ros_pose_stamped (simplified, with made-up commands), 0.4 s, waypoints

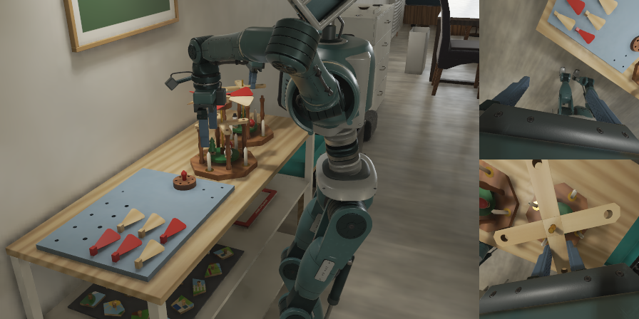R 309 -699 1000, 11 4 -99, 32 -95 0, 29. L 329 256 1158, 0 0 -100, 0 -100 0, 110. Base. Camera 115 1371 1613, 11 -90 -42, -99 -11 -3
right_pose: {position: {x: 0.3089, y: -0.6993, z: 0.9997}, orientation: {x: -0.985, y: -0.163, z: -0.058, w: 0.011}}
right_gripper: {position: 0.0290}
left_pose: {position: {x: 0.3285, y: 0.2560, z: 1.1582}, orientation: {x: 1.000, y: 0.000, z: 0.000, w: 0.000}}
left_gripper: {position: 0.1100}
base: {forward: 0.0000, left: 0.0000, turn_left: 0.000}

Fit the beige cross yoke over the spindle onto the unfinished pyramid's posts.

right_pose: {position: {x: 0.3088, y: -0.6993, z: 0.9704}, orientation: {x: -0.985, y: -0.163, z: -0.059, w: 0.010}}
right_gripper: {position: 0.0000}
left_pose: {position: {x: 0.3286, y: 0.2561, z: 1.1581}, orientation: {x: 1.000, y: 0.000, z: 0.000, w: 0.000}}
base: {forward: 0.0001, left: 0.0002, turn_left: 0.000}
